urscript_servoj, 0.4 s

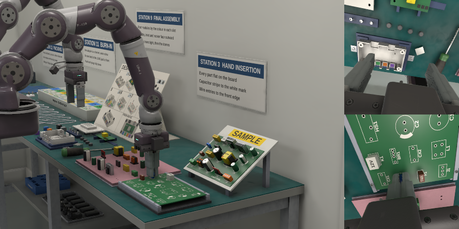R joints 17 42 26 95 0 18 72, 426 -303 31, 0 0 -100, -100 0 0, 5. L joints 16 29 9 111 0 30 -16, 418 291 155, 0 0 -100, 0 -100 0, 94. Torso joints 764. Base. Camera -356 -1762 555, 49 84 -21, 86 -51 -1
servoj([0.3030, 0.7300, 0.4493, 1.6503, 0.0019, 0.3093, 1.2612]) # right
rq_move(242) # right
servoj([0.2778, 0.5126, 0.1656, 1.9368, 0.0004, 0.5263, -0.2783]) # left
rq_move(0) # left
set_torso([0.764])
set_base([0.000, 0.000, 0.0000])

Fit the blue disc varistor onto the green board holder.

servoj([0.3022, 0.7299, 0.4507, 1.6516, 0.0001, 0.3072, 1.2636]) # right
rq_move(201) # right
